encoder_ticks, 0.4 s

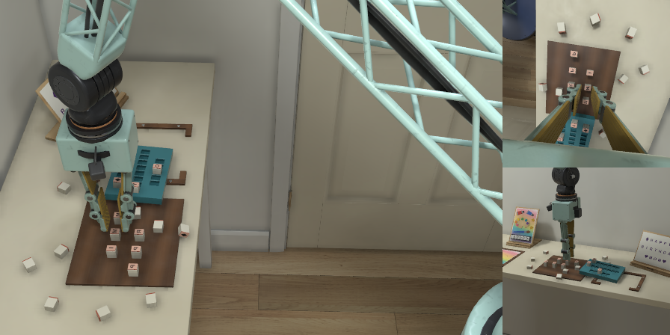R joints 33 54 104 -2 21 59, 672 -426 62, 0 -2 -100, 100 0 0, 27. Torso joints 244. Base. Camera 406 424 1035, 1 -71 -70, -100 -2 1
2426,2660,3235,2023,2290,2718,27,244,0,0,2048

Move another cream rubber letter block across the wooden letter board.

2419,2664,3237,2044,2290,2707,27,244,0,0,2048
